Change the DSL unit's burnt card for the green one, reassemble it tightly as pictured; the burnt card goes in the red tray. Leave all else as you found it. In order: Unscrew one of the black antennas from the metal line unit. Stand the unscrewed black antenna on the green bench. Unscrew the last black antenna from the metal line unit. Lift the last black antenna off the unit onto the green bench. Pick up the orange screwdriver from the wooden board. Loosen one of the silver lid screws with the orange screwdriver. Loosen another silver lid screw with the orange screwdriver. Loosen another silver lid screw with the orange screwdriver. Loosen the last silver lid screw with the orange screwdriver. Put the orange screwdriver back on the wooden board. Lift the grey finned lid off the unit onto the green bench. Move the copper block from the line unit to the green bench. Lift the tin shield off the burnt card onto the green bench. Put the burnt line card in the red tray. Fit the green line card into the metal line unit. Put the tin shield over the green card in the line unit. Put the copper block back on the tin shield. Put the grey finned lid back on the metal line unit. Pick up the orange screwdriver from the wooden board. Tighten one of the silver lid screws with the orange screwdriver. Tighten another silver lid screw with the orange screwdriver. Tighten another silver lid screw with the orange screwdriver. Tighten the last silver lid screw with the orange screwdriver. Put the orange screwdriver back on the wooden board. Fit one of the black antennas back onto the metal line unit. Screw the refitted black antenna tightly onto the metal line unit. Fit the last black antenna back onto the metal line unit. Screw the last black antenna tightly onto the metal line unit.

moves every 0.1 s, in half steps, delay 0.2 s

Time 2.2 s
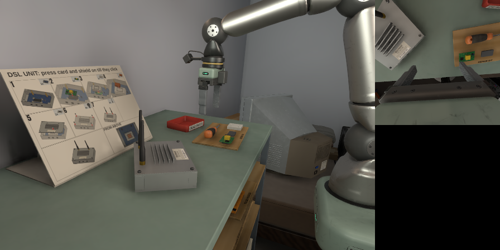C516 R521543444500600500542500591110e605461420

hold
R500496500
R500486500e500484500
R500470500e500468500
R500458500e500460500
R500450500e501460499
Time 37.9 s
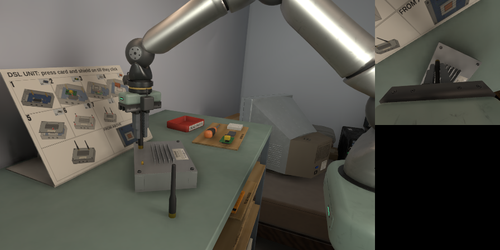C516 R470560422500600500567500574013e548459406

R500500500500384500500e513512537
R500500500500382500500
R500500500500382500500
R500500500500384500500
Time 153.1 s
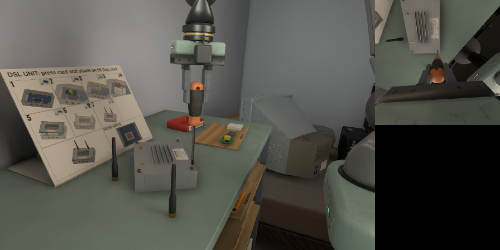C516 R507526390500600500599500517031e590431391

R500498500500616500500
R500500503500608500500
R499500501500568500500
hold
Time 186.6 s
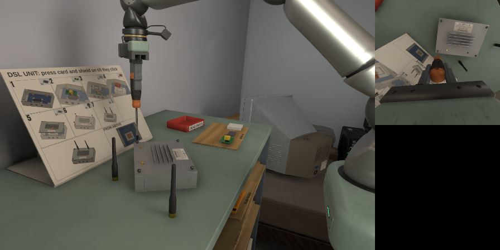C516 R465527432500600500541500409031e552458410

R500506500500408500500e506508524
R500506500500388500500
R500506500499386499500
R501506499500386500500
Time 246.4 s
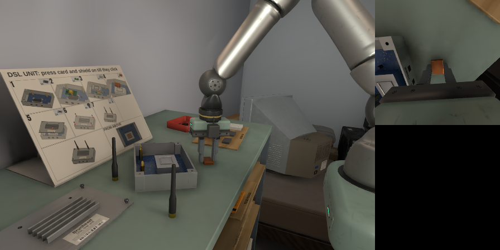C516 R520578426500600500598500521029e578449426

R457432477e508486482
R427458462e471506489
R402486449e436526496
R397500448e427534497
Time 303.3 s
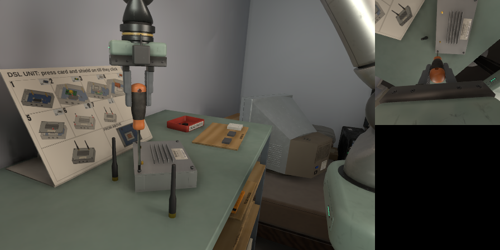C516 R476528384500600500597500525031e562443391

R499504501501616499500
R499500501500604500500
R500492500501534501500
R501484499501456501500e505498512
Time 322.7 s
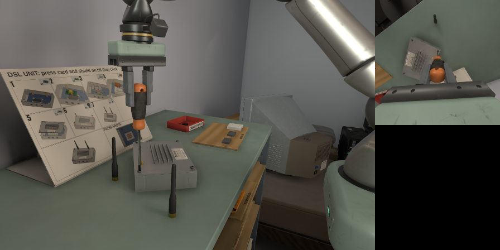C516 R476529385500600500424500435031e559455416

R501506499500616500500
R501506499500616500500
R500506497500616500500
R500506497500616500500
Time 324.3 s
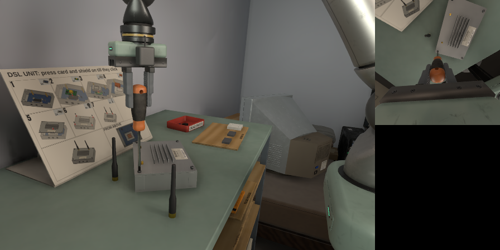C516 R476529383500600500584500555031e562443390

R499506501500616500500
R499504501500616500500
R499500501500602500500
R500492500501532499500
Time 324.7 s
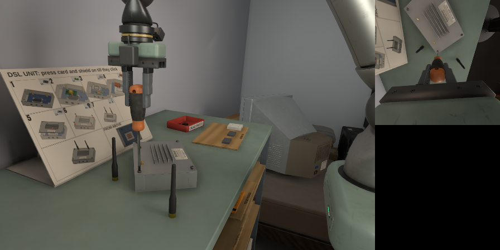C516 R475529384500600500592500460031e562443385

R501484499501456501500
R501486499500412500500e506498521
R501496499500392500500
R499502499500384500500
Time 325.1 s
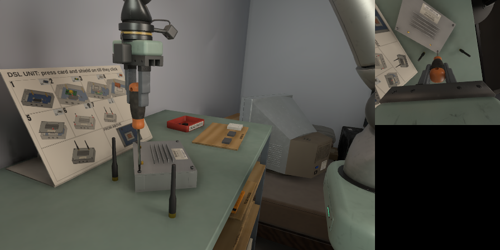C516 R475528384500600500574500433031e562442383

R501500499500382500500
R503500500500382500500
R503500500499384499500
R501500499500384500500
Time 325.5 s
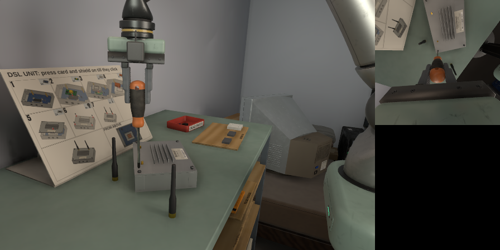C516 R476527383499600500598500520031e563443388

R501500501500382500500e500506530
R503500500500382500500
R501500501500384500500
R501500501500382500500
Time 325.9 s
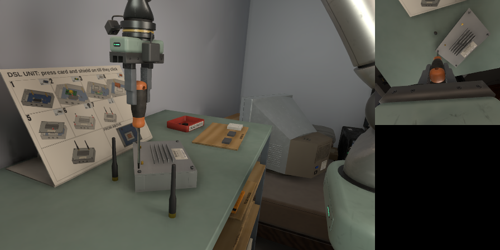C516 R476527383500600500546500589031e563443393

R500500503500382500500
R500500503500382500500e497514535
R500500503500382500500
R500502503500384500500
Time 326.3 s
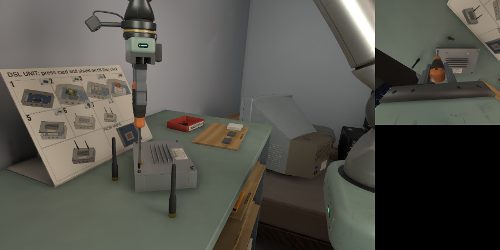C516 R476527384500600499469501595031e563445399

R499500501500384500500
R500500500500382500500
R499500501500382500500e493520539
R497502500500382500500
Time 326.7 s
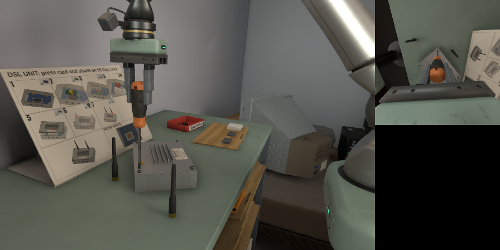C516 R476527384500600500403501525031e561448407

R497502500500392500500
R499500499500432500500
hold
hold
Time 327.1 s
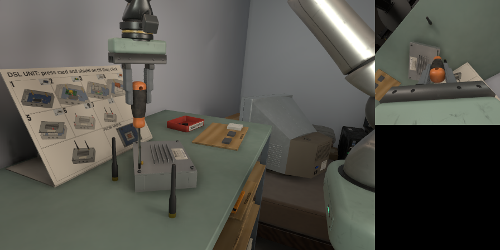C516 R476527384501600500419501441031e559453414

hold
R500510500
R500518500500506500500
R501512499500548500500
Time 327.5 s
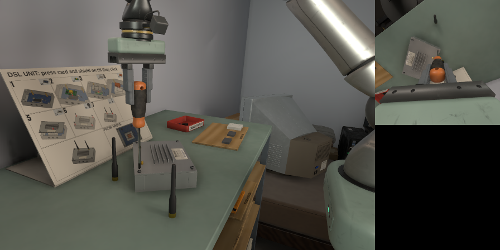C516 R476527385500600500425501434031e559454415

R503506500500592500500
R503506500500610500500e507482472
R501506499500616500500
R501506499500616500500
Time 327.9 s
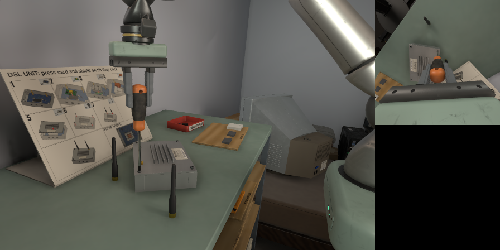C516 R476529384500600500407500463031e560452412

R500506497500616500500
R500506497500616500500
R500506497499616501500
R500506497499616501500
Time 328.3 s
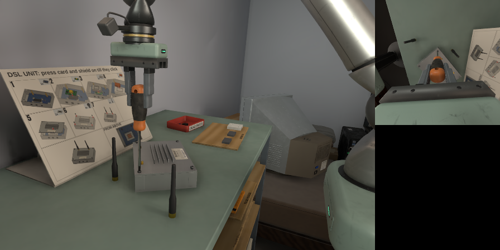C516 R476529384500600500412500547031e561448405

R499506499499616501500e501494477
R497506497500616500500
R499506499499616501500
R499506499499616501500
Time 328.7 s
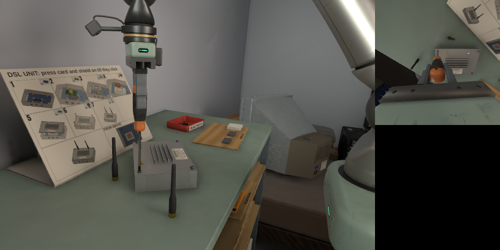C516 R476529384500600500480500598031e562445398

R497506500500612500500
R497506500500586500500
R497506500500558500500
R500500500500500500500
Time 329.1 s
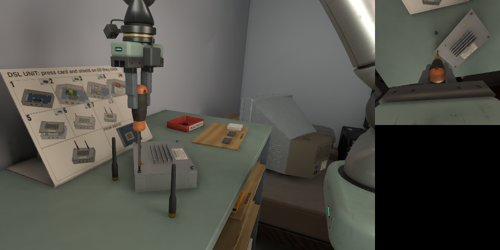C516 R476529383500600500560500580031e562444392

hold
hold
hold
hold
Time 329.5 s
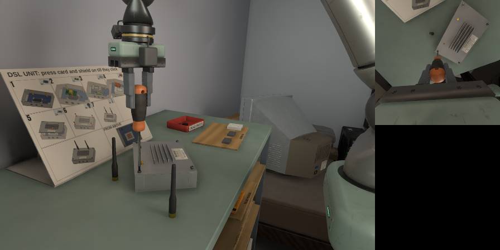C516 R476529383500600500569500572031e562443391

hold
R499494501500494500500
R500488503500488500500
R500490503500490500500
hold
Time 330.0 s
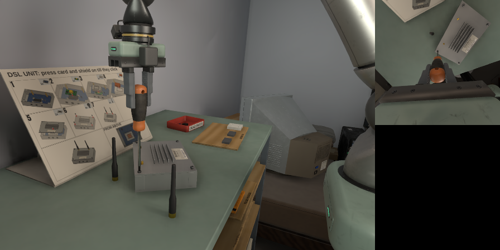C516 R476528383500600500568500573031e562443391

hold
hold
R503482500500482500500
R506466500500460500500
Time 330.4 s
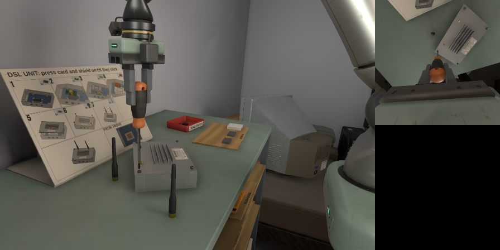C516 R476527384500600500565500576031e562443391

R513468502500430500500
R521480505500406500500
R532488508500396500500
R539494510500394500500
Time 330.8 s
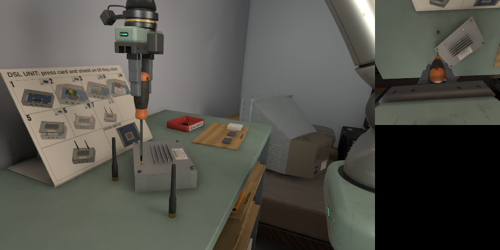C516 R478522384500600500529500596031e565442392

R541498509500394500500e534488523
R542500510500394497500e533490521
R541500512501394499500
R539500510500394500500
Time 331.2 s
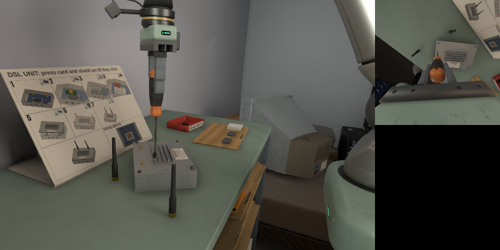C516 R486521386500600500451500587031e572439396

R539500510500394500500
R539500510500394500500
R541500509500392500500
R539500510500392500500e536492513
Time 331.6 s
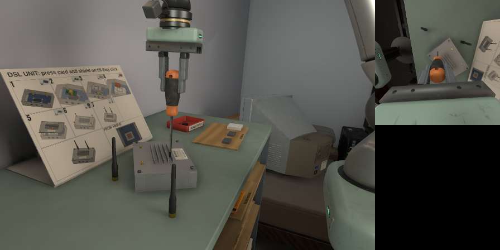C516 R494521388500600500406500534031e580436399

R538502509500394497500
R534504507501396499500
R525512504500402500500
R517518504500414500500
